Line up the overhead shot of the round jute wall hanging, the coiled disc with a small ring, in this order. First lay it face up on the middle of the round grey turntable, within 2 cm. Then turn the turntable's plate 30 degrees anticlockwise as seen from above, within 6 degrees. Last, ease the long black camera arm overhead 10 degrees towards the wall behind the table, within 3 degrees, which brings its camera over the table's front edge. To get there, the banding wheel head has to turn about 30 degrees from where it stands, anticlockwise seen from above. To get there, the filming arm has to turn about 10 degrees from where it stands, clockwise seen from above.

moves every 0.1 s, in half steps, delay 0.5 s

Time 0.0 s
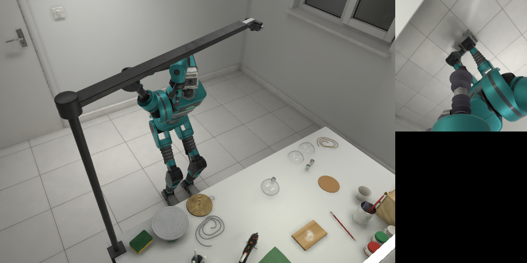C542 R485709517495600494400495498040e428696546

hold
R500508494498498498500
R499522486494494496500e482516481
R496540474487488493500
R495558462483482489500
R494572454479480488500
R494580448475478488500
R494584446475476486500
R492584444475476486500
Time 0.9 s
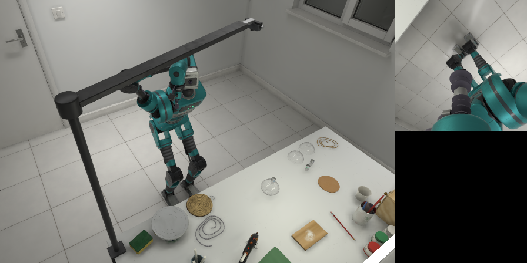C542 R485713514497600491400496495040e426698544

R492584444475476486500
R494584446475474484500
R494584446473474484500
R494584446473476486500
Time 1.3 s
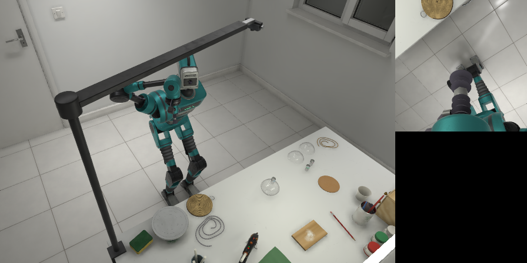C542 R483729504508596474402503479040e416708537

R494584446475476486500
R494584446475476486500
R494584446473476486500
R494584446473476484500
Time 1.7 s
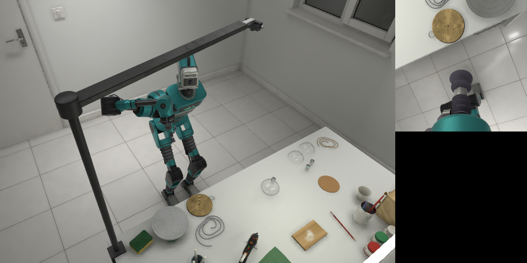C542 R481748492525588460409507459040e404725530

R494580448475478486500
R492574452477480488500
R493558462481484489500
R496540474487490493500e491516513
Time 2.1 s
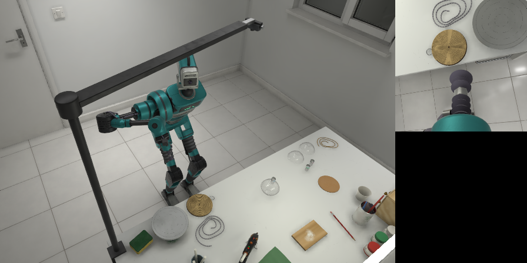C542 R480767480542576450419506442040e395749527

R497522486494494496500
R500508494
R500502498
hold
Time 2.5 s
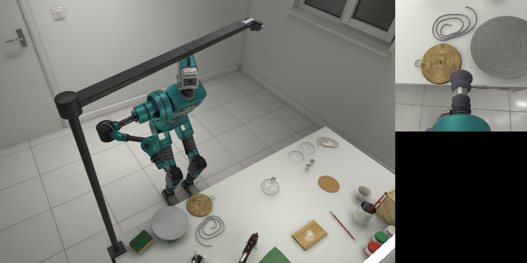C542 R478784469557561446430502428040e391768531

hold
R506506502502502502500
R516516501506504506500
R530530502513506511500
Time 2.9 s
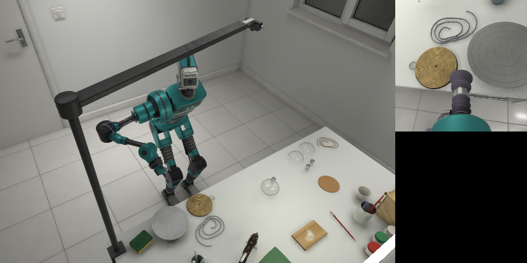C542 R478788467561558445433500426040e390770532

R543544505517510515500
R553554506522512518500
R559562507526512520500
R561566507526514522500e611436437
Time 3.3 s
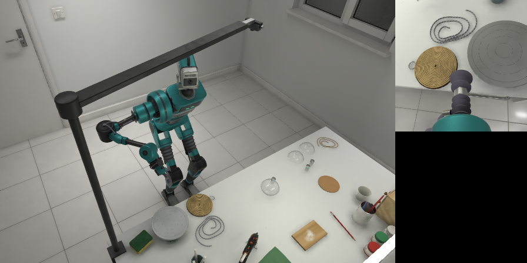C542 R479789467560559446432500426040e391769532

R563566507526514522500
R563566507526514522500
R563564507526514522500e628480464
R561560507524514520500e610506471
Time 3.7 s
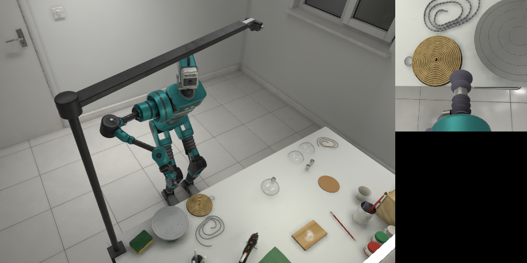C542 R489799467548573451427502432040e401750521

R553554508522512518500e586530477
R543542507517510515500e563538483
R531530506513506511500e537536489
R516516503506502506500e519528492
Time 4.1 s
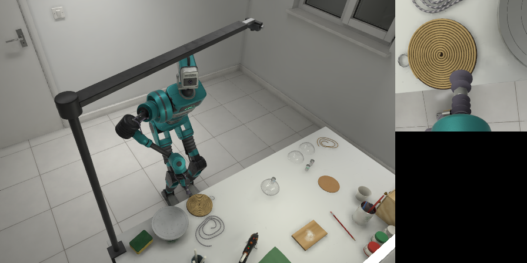C542 R503815469530588464420502441040e427738508

hold
R500500500500502500500
hold
R500500498500500500460
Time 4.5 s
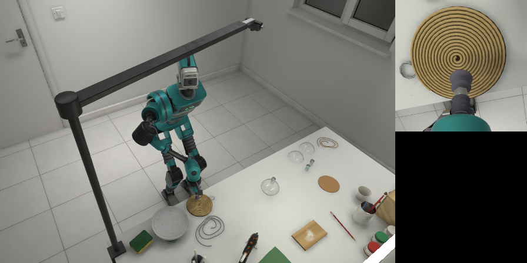C542 R514825470515596476415501448040e447743503

R502506496502498502500
R502514496506500506500e510516497
R504524496511500507500e514528495
R504530494513500507500e522530496
